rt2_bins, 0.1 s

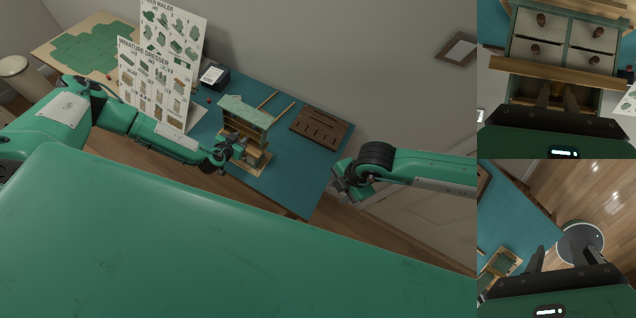R 425 -197 209, 1 0 -100, -77 -64 -1, 50. L 575 156 138, 87 -23 -43, 26 97 0, 26. Base. Camera 116 20 852, 44 15 -89, 32 -95 0

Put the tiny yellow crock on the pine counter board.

0 128 128 128 128 128 128 140 128 128 128 128 128 128 164 128 128 128
